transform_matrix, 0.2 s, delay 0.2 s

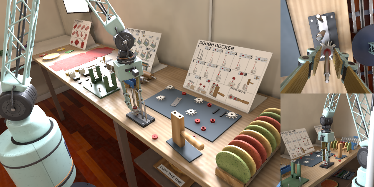R 489 -232 79, 0 0 -100, -95 31 0, 34. Camera -23 -1017 672, 50 71 -50, 76 -63 -13
matrix: -0.310 -0.951 -0.001 0.489 -0.951 0.310 -0.003 -0.232 0.003 0.000 -1.000 0.079; gripper: 0.034

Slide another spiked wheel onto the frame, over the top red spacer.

matrix: -0.264 -0.965 0.000 0.492 -0.965 0.264 -0.005 -0.232 0.005 -0.001 -1.000 0.156; gripper: 0.070
